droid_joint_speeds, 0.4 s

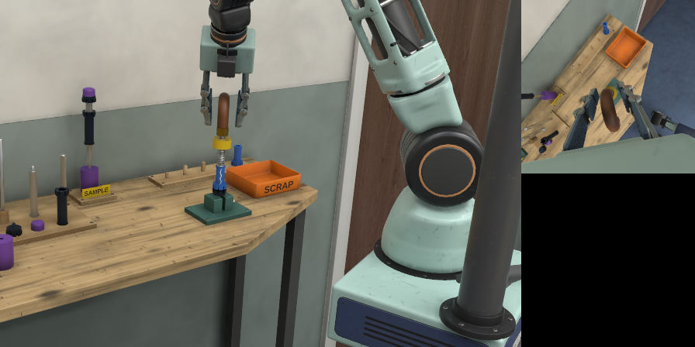R joints -25 26 -53 106 9 37 31, 526 -231 208, 23 -36 -91, -85 -53 0, 46. Torso joints 260. Camera -251 1000 624, 46 -82 -34, -86 -51 7

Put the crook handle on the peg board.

[0.00, 0.00, 0.00, 0.00, 0.00, 0.00, 0.00, 1.00, 0.000]
